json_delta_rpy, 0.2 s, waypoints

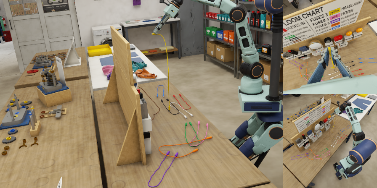R 611 24 570, 63 21 -75, 32 -95 0, 10. Base. Camera 286 1905 855, 22 -91 -34, -97 -20 -10

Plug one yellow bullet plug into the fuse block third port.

{"arm": {"position": {"x": -5.1, "y": 24.5, "z": -15.0}, "rotation": {"roll": -1.2, "pitch": 4.7, "yaw": 3.4}, "grip": 0.00}}
